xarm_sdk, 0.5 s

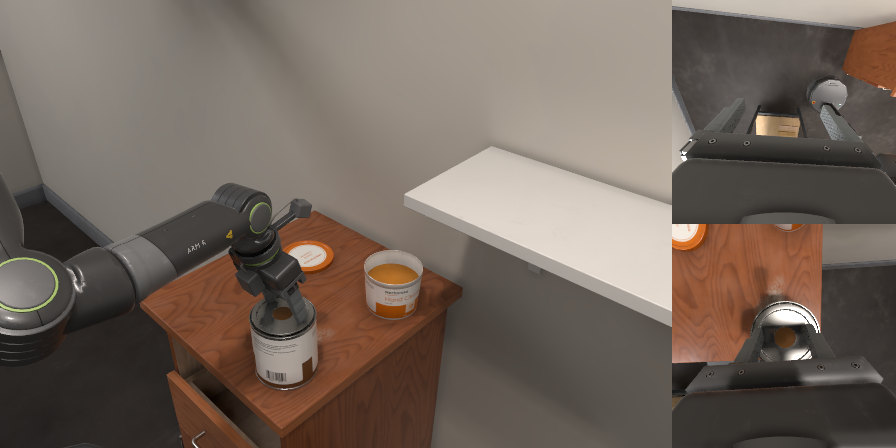R 398 -499 135, 30 0 -95, 3 -100 1, 60. L 467 645 609, 0 0 -100, 0 -100 0, 110. Camera -31 -1058 723, 59 61 -53, 71 -70 -1
right.set_servo_cartesian([398.2, -499.5, 134.9, 179.7, -17.5, 1.9])
right.set_gripper_position(466)
left.set_servo_cartesian([467.0, 645.3, 608.6, 179.8, 0.0, 0.0])
left.set_gripper_position(850)

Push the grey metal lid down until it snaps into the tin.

right.set_servo_cartesian([399.8, -500.9, 132.5, 180.0, -16.8, 1.8])
left.set_servo_cartesian([470.7, 642.2, 609.2, 180.0, 0.2, 0.0])
